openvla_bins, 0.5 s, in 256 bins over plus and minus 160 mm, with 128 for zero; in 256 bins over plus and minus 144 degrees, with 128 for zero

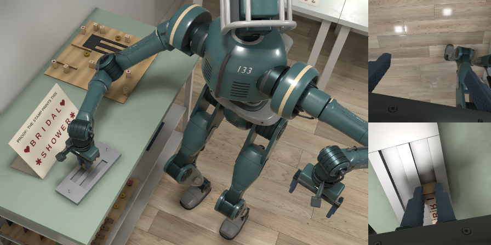R -354 147 1652, -9 59 80, -84 -48 26, 17. L 359 222 1311, -5 61 79, -78 -52 35, 110. Base. Camera 1456, 5 -61 -79

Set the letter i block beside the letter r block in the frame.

128 129 132 127 129 127 0 128 128 128 128 128 128 255 128 128 128
